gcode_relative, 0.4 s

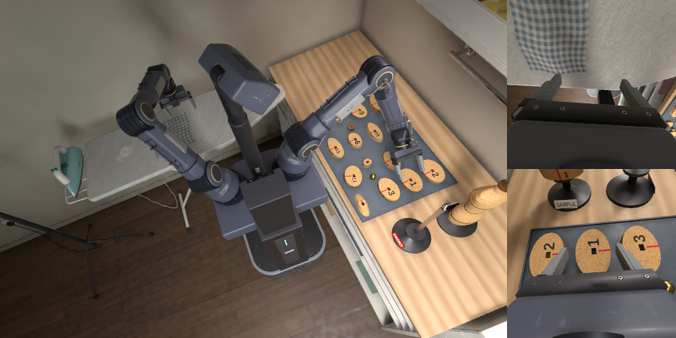R -138 -609 56, -77 -2 -64, -2 100 0, 88. L 443 221 302, 0 0 -100, 0 -100 0, 110. Base. Camera -507 -2 1260, 48 1 -87, -31 -93 -19

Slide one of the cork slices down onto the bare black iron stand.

T1 G91 G1 X-12.5 Y0.6 Z-26.6 A-0.2 B-0.1 C0.3 S88.0
